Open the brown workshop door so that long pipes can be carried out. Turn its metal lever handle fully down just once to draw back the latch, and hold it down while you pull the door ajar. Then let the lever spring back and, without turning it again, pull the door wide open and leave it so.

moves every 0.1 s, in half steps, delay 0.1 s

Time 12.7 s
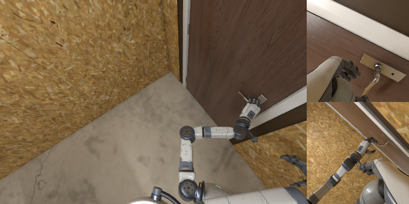C567 R620715239400505505505505600096t515488623i521606624m504606625r487607622l472604602e632759179 L605739332513569571431557457047t515484625i521423625m504422625r488422622l473420609e513725284

L509546546r500503500l500503500
L508548548t500493499i500504500m500501500
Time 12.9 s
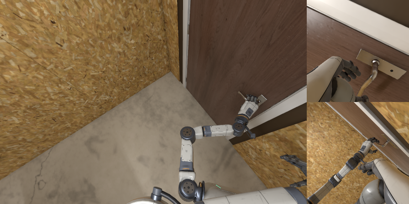C567 R620715239400505505505505600096t515488623i521606624m504606625r487607622l472604602e632759179 L606744337513569571431557457047t515484625i521423625m504422625r488422622l473420609e515727283

L507552546t500495500i500505500m500504500r500504500l500504500
L503550541t500495500i500505500m500504500r500504500l500504500
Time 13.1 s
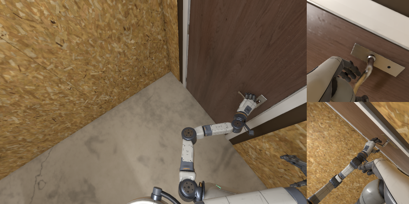C567 R620715239400505505505505600096t515488623i521606624m504606625r487607622l472604602e632759179 L606749342513569571431557457042t515481624i521425625m504423625r488424622l473422609e517729282

L503542533t500497500i500505500m500504500r500505500l500505500
L502532527t500496500i500505500m500504500r500505500l500505500
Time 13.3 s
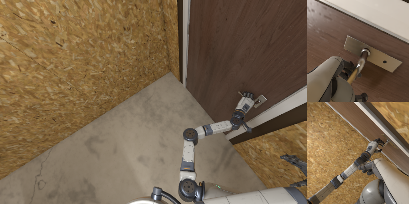C567 R620715239400505505505505600096t515488623i521606624m504606625r487607622l472604602e632759179 L607754347513569571430557457037t515478624i521428625m504426625r488427622l473425609e519731281

L501522518t500496500i500505500m500504500r500505500l500499500
L500514512t500496500i500505500m500504500r500505500l500499500
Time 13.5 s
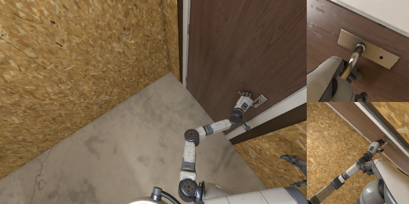C567 R620715239400505505505505600096t515488623i521606624m504606625r487607622l472604602e632759179 L607757349513569571430557457032t515476624i521431625m504428625r488430622l473427609e520732281

L499506506t500496500m500504500r500504500
Lt500496500m500504500e500494502
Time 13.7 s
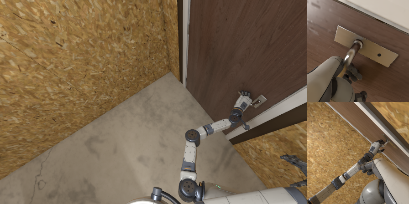C567 R620715239400505505505505600096t515488623i521606624m504606625r487607622l472604602e632759179 L607758350513569571431558457027t515474624i521434626m504431625r488433622l473425609e520732280

Lt500499500m500502500r500503500
Lt500494498i500504499r500504500
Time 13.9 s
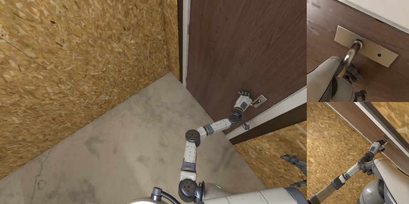C567 R620715239400505505505505600096t515488623i521606624m504606625r487607622l472604602e632759179 L607758350513569571431558457023t516472624i521435626m504433625r488434622l473425609e520731281

Lt501488496i500507498m500501499
L500506502498500500500t501487496i500508498m500502499l500501500
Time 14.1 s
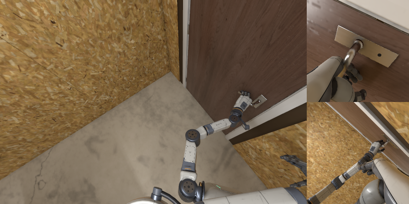C567 R620715239400505505505505600096t515488623i521606624m504606625r487607622l472604602e631759179 L607758350513569571431558457021t516471624i521436625m504434625r488437622l473425609e520731281

L500510500494500497500
L500514498487500494500t500495499i500504499m500502500r500502500
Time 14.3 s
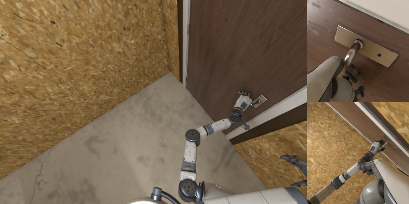C567 R620715239400505505505505600096t515488623i521606624m504606625r487607622l472604602e631759179 L607758350514570570431558456007t516460621i521442624m504435624r488438622l473426609e520731281

L503522494478500488500t498512504i500492502m500501501r500497500l500507500
L506528491472500483500i500490502
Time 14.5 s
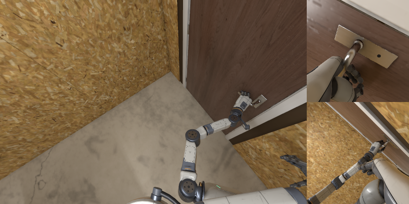C567 R620715239400505505505505600096t515488623i521606624m504606625r487607622l472604602e631759179 L608760349517574566433557453003t516458620i521444623m504436624r488439622l473426609e520731281

L506530489470498483500t499511503i500490502
L506528487470498485500i500494501l500505500
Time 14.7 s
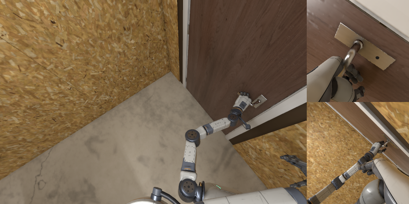C567 R620715239400505505505505600096t515488623i521606624m504606625r487607622l472604602e631759179 L609762348523579557437557447018t515469624i521435625m504436625r488436622l473430609e520732280

L507528485470498485500i500499500
L509530485470498483500i500502500l499505499
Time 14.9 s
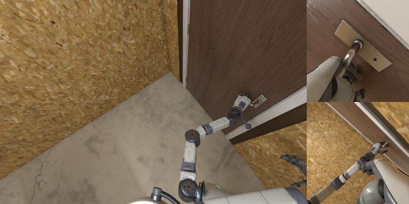C567 R620715239400505505505505600096t515488623i521606624m504606625r487607622l472604602e631759179 L610764346528583548441554441021t515470624i521432626m504436625r488435622l473430610e520732280

L509530483468498483500i500503499l499506499
L509528481470498485500i500503500
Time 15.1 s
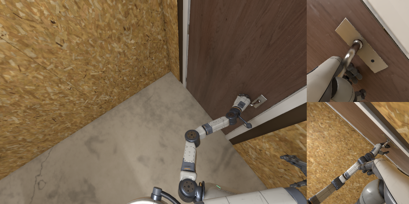C567 R620715239400505505505505600096t515488623i521606624m504606625r487607622l472604602e631759179 L611766344535585539445552435021t515471624i521434626m504436625r488435622l473431609e520732280

L510528479470498485500l499506499
L510528477470498485500l498506499
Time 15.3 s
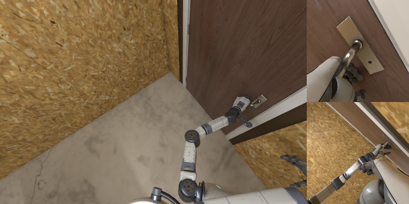C567 R620715239400505505505505600096t515488623i521606624m504606625r487607622l472604602e631759179 L613768342541587529448548429020t515471624i521435625m504436625r488435622l473431609e520733280

L510526479474498488500
L509526481479498492500l499507500
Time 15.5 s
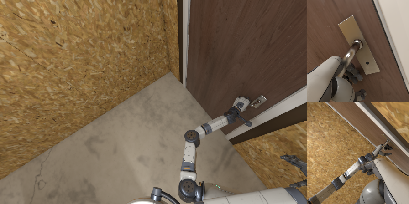C567 R620715239400505505505505600096t515488623i521606624m504606625r487607622l472604602e631759179 L614768340547586520451544425020t515471624i521436626m504436625r488435622l472431609e520732280

L503528484486498498500l499508500
L495528483
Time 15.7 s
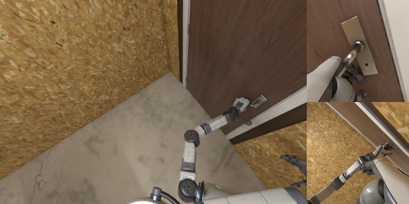C567 R619715239400505505505505600096t515488623i521606624m504606625r487607622l472604602e631759179 L614768339550585515452542423020t515471624i521436626m504436625r488435622l470429609e519732281

L483528479495502503500l501511499
L472528473495504503500l501512499e461510502
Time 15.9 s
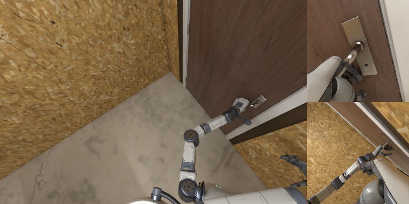C567 R620715239400505505505505600096t515488623i521606624m504606625r487607622l472604602e631759179 L614768338550585515452542423020t515471624i521436626m504436625r488435622l470429609e518732281

L457528467493504503500i500500499
L445528463493506503500l502513499
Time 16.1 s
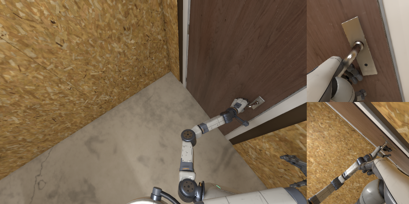C567 R620715239400505505505505600096t515488623i521606624m504606625r487607622l472604602e632759179 L609768336551585513449542425020t515471624i521436626m504436625r488435622l470430609e510732282

L432528458493510503500
L426530457493510503500l502514498
